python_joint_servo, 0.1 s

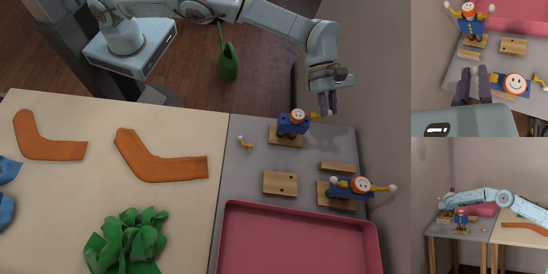R joints 8 68 24 42 115 -72 106, 855 -142 173, 46 -72 -53, -81 -58 9, 16. Torso joints 460. Camera 713 -565 701, -22 38 -90, 91 40 -5
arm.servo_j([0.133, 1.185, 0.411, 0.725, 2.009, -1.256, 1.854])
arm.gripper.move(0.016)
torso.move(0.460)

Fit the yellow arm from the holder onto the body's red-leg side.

arm.servo_j([0.137, 1.176, 0.409, 0.746, 2.005, -1.251, 1.864])
arm.gripper.move(0.000)
